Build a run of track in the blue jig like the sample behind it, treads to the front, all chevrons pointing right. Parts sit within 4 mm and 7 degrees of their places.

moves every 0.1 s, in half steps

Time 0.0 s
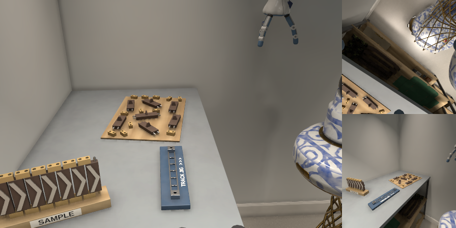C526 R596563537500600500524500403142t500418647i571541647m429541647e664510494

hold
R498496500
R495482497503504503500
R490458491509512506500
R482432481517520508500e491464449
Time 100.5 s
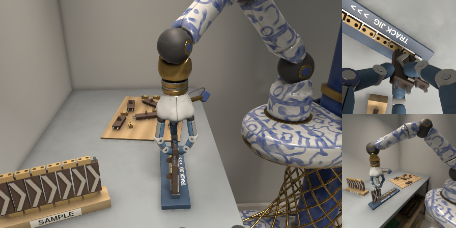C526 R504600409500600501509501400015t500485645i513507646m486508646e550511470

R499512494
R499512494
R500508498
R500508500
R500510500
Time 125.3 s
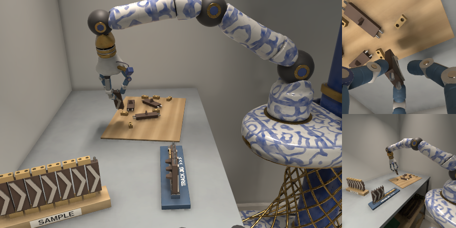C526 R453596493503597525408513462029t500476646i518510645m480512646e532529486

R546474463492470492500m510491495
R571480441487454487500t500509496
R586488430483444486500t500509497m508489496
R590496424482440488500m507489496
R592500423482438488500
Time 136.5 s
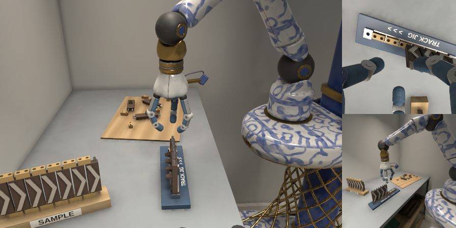C526 R501594432499600502478502403044t500470646i526515646m474515646e560503477

R473502598498576500500
R471512608498584501500
R470514612500586502500
R470516612500588500500
R470518612500588500500
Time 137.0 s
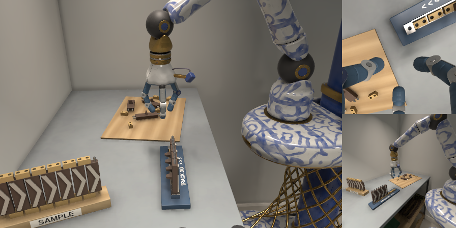C526 R493598461500600501415500447044t500470646i526515646m474515646e563500484

R469516614500588502500
R469516614500588502500
R469516614500588500500
R470516612502588500500
R470516612502588500500
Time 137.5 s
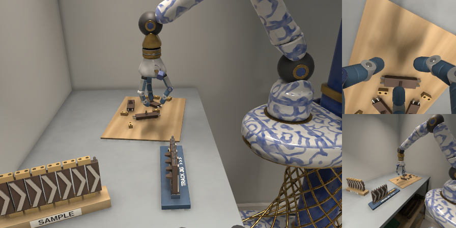C526 R485602492500600501404500526044t500470646i526515646m474515646e559502490

R470516612500588502500
R469518614500586502500
R469518614500586500500
R470516612500588500500
R470516612502588500500
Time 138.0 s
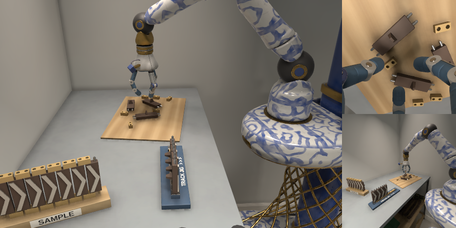C526 R477607522500600500453500589044t500470646i526515646m474515646e549510498

R472516612502588500500
R471520608500584502500
R471526604500580502500
R479532579502562500500
R488536542502534500500
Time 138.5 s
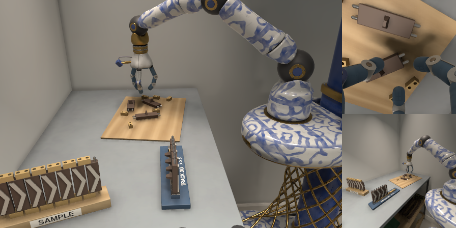C526 R471614547501600500519500598044t500470646i526515646m474515646e537524507

R494528515501514502500
hold
hold
hold
hold
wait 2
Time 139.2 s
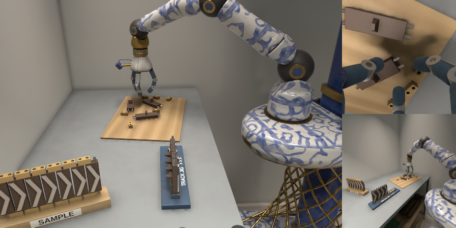C526 R470616548500600500523500597044t500470646i526515646m474515646e536526508

hold
R504512501
R506526501500498498500
R506536501
R504538501
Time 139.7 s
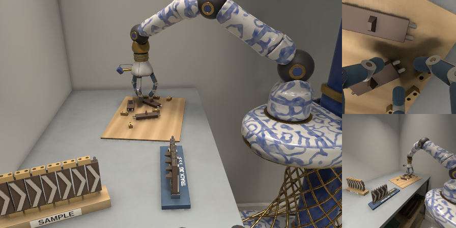C526 R471622548501600500522500598044t500470646i526515646m474515646e535527509

R502530500
R500518500
R500508500
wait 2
Rt500501500i498499500m502499500
Rt500503500i496498500m504498500
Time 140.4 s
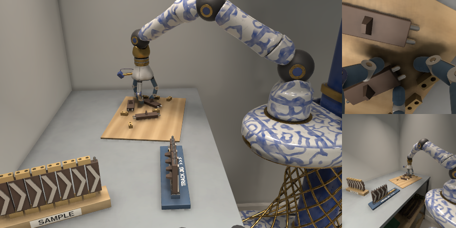C526 R471625549501600500522500598043t500470646i526515646m474515646e534529509

hold
Rt500503500i496498500m504498500
Rt500503500i497498500
Rt500503500
Rt500500501
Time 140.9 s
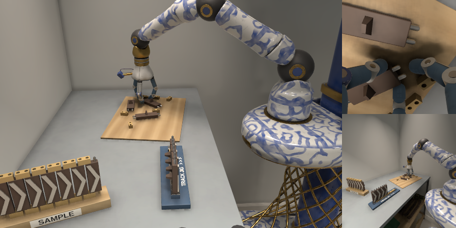C526 R472625549501600500522500598033t500475646i520512646m479513646e534529509

Rt500501500i497499499m503498499
Ri497498499m504497499
Rt500503499i497498499
hold
hold
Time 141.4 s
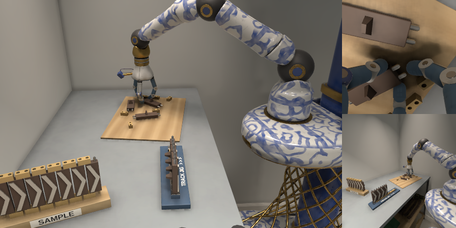C526 R472625549501600500522500598029t500475646i517510645m481512646e534529509

R500482498498500500500i499500500
R502462499495500497500
R505436497492500492500
R508414494488500489500
R515404487483502484500
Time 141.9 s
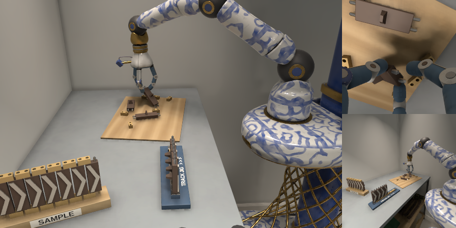C526 R473610547506600493522505597029t500475646i517510645m481512646e536527510

R521410482480502479500
R516430485484500480500m501496499
R513454489487500485500
R508478494
R502494499497500497500
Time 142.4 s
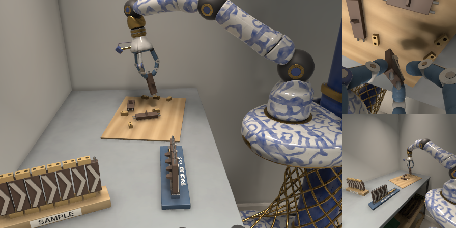C526 R477597544518597482524513596029t500475646i517510645m480511646e535529514

hold
hold
hold
hold
R502488490498492501500t500506498i496498498m506495498
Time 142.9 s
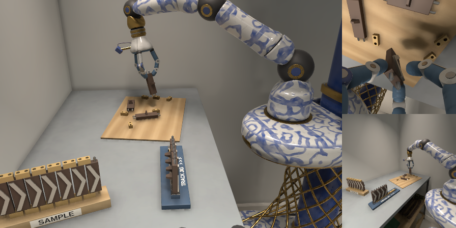C526 R477597544519597482523514596029t500475646i516510645m480511646e535530514

R507476479497478503500t500509497i492496497m509493496
R512474456494456509500i493496497
R520480433491434512500t500509497i495497498m509491496
R523488419488420516500
R524492415488416516500m508489495e546444472
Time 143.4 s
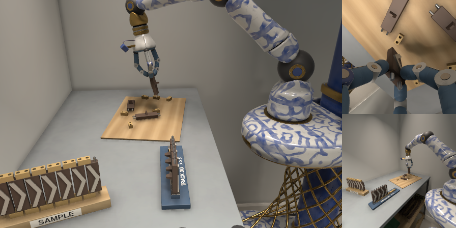C526 R481592528517597484469520593021t500477646i509506642m482513646e542518507

R524496415486414515500
R524498415487414513500
R526500414489414514500
R526500414489414514500m507489496
R526500416489414512500
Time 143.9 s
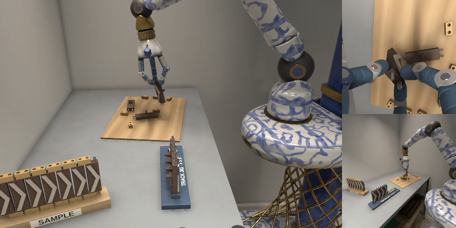C526 R488592505515598488410519539021t500477646i509505642m482512646e553507500

R524500415489414512500m506488496
R524500415489414512500
R524500415489412512500
R524500415489412510500
R524500415490414508500
